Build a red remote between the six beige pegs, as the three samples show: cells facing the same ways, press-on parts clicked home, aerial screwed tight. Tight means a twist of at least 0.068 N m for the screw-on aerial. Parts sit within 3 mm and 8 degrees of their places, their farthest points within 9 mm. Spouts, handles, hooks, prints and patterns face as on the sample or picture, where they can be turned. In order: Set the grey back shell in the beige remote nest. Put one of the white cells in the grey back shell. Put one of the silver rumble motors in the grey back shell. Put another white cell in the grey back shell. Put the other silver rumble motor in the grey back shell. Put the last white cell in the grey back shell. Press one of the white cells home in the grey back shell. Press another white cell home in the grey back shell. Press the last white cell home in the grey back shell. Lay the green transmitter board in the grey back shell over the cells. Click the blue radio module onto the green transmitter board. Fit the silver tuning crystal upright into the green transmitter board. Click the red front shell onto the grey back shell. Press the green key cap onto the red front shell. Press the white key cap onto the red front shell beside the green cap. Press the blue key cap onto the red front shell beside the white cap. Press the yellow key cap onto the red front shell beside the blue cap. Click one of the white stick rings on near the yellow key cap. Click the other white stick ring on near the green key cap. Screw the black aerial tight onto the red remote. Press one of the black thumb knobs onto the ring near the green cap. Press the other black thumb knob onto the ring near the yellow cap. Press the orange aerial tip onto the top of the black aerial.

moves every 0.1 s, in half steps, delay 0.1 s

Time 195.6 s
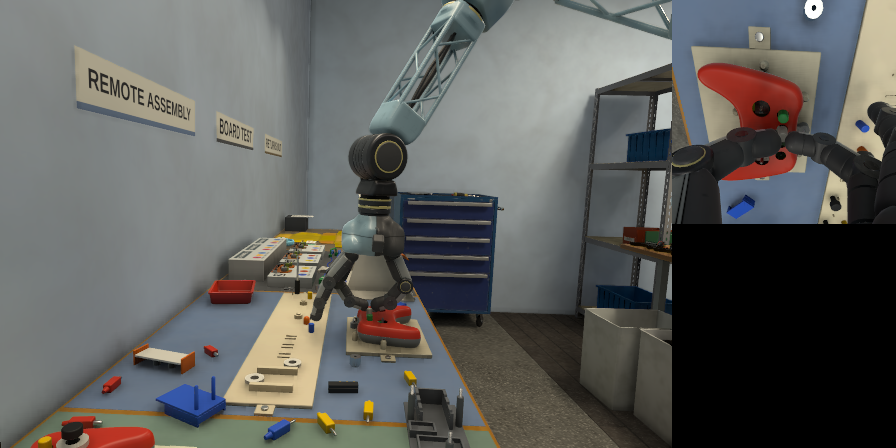C506 R517561447497600500400497505002t500485658i530594676m500511660r470595676e584397464

hold
hold
R500502500t500510493m500485491
R500506500r500499500
R500508500
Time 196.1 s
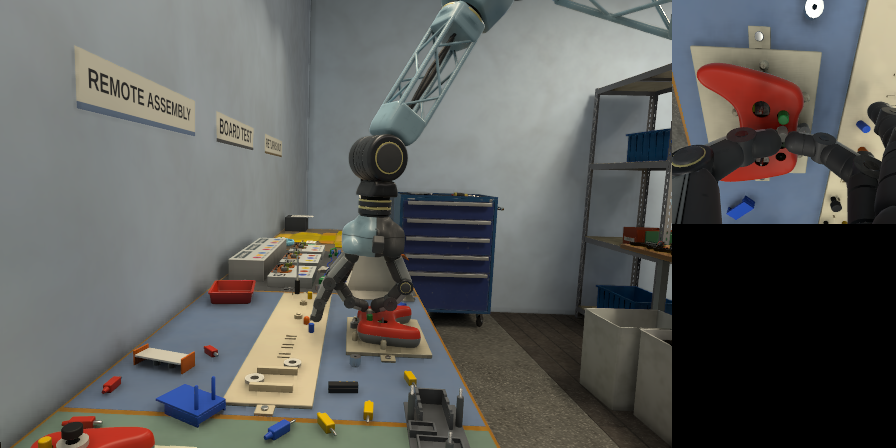C506 R517561447497600500400497505002t500485658i530594676m500511660r470595676e584398464

R500508500
R500508500m500484491
R500512500t500510494
R502514501
